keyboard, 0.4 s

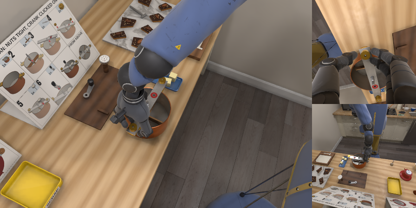R -21 787 414, 1 100 0, -70 1 71, 36, tips 0 -30 177, 15 28 178, -15 28 178. Camera 901, 6 84 54, 100 -7 0

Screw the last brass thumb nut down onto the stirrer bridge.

> x12 thumb 0 7 0 index 0 -6 0 middle 0 -6 0
